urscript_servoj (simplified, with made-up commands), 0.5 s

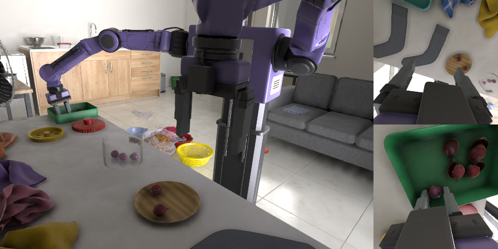R joints 102 56 -16 41 19 -75 66, 334 -740 813, -18 4 -98, -96 19 19, 37. L joints 132 12 21 62 2 -89 38, 625 240 1074, 0 0 -100, 0 -100 0, 94. Torso joints 760. Base. Camera 963 430 1234, -77 -54 -35, -58 81 5
right: servoj([1.7748, 0.9791, -0.2729, 0.7073, 0.3277, -1.3052, 1.1442])
right: rq_move(156)
left: servoj([2.3042, 0.2175, 0.3618, 1.0880, 0.0288, -1.5484, 0.6704])
left: rq_move(0)
set_torso([0.760])
set_base([0.000, 0.000, 0.0000])

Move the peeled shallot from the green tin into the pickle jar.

right: servoj([1.7728, 0.9797, -0.2711, 0.7035, 0.3289, -1.3090, 1.1453])
right: rq_move(175)
left: servoj([2.3035, 0.2173, 0.3619, 1.0871, 0.0292, -1.5490, 0.6704])
set_base([0.000, 0.000, 0.0004])
